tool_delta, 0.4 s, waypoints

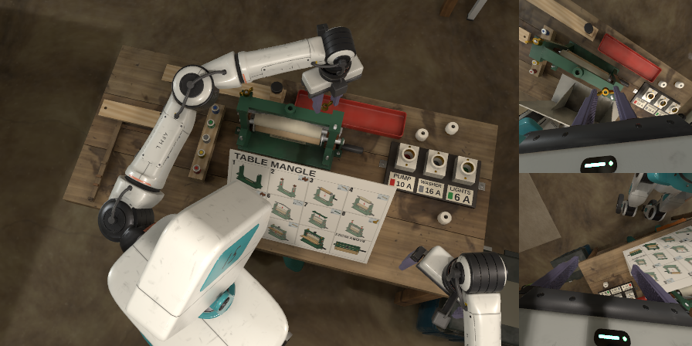R 326 1064 99, 0 100 0, -71 0 70, 128. L 134 1134 557, 0 100 0, 92 0 40, 39. Base. Camera 2214, -3 95 31, 100 3 0

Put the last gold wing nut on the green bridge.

R500500500500500500500 L458514517500499487490 B500500500
